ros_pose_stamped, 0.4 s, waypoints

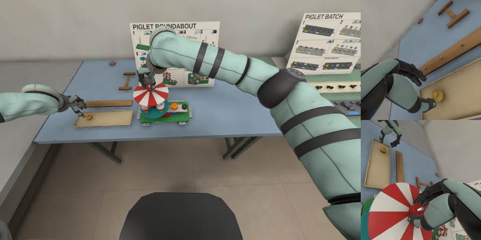R 542 129 173, 0 0 -100, 61 79 0, 19, tips 14 23 104, 20 54 105, 5 55 105. L 506 442 62, -1 3 -100, -92 -39 0, 35, tips 12 -15 105, 20 -63 105, 5 -64 105. Base. Head 1 46. Camera 170 4 518, 54 1 -84, 2 -100 0
right_pose: {position: {x: 0.5421, y: 0.1292, z: 0.1725}, orientation: {x: -0.324, y: -0.946, z: -0.001, w: 0.002}}
right_gripper: {position: 0.0189}
right_thumb: {thumb_x: 0.0135, thumb_y: 0.0230, thumb_z: 0.1039}
right_index: {index_x: 0.0199, index_y: 0.0536, index_z: 0.1051}
right_middle: {middle_x: 0.0055, middle_y: 0.0553, middle_z: 0.1049}
left_pose: {position: {x: 0.5060, y: 0.4423, z: 0.0622}, orientation: {x: -0.835, y: 0.551, z: 0.013, w: 0.010}}
left_gripper: {position: 0.0355}
left_thumb: {thumb_x: 0.0122, thumb_y: -0.0154, thumb_z: 0.1045}
left_index: {index_x: 0.0203, index_y: -0.0633, index_z: 0.1049}
left_middle: {middle_x: 0.0054, middle_y: -0.0636, middle_z: 0.1051}
base: {forward: 0.0000, left: 0.0000, turn_left: 0.000}
head: {pan: 0.017, tilt: 0.803}

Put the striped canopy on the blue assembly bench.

right_pose: {position: {x: 0.5420, y: 0.1295, z: 0.1999}, orientation: {x: -0.324, y: -0.946, z: -0.001, w: 0.002}}
right_gripper: {position: 0.0038}
right_thumb: {thumb_x: 0.0134, thumb_y: 0.0308, thumb_z: 0.1021}
right_index: {index_x: 0.0196, index_y: 0.0500, index_z: 0.1039}
right_middle: {middle_x: 0.0053, middle_y: 0.0505, middle_z: 0.1032}
left_pose: {position: {x: 0.5059, y: 0.4423, z: 0.0623}, orientation: {x: -0.835, y: 0.551, z: 0.013, w: 0.010}}
left_gripper: {position: 0.0362}
left_thumb: {thumb_x: 0.0124, thumb_y: -0.0143, thumb_z: 0.1046}
left_index: {index_x: 0.0203, index_y: -0.0637, index_z: 0.1048}
left_middle: {middle_x: 0.0054, middle_y: -0.0637, middle_z: 0.1051}
base: {forward: -0.0001, left: 0.0001, turn_left: 0.000}
